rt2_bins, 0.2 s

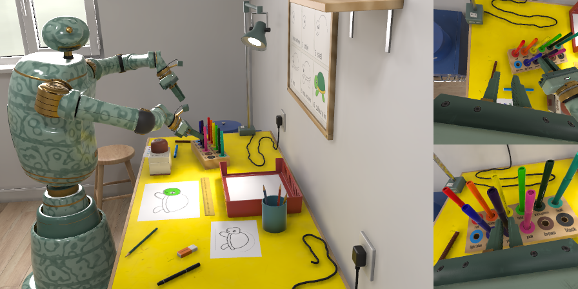R 587 136 97, 80 18 -57, 22 -98 0, 11. L 510 295 234, 52 -10 -85, -20 -98 -1, 23. Base. Camera 581 -1806 769, 4 94 -35, 100 -5 -4

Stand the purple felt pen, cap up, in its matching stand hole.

0 128 128 118 128 128 128 254 128 128 128 128 128 128 201 128 128 128
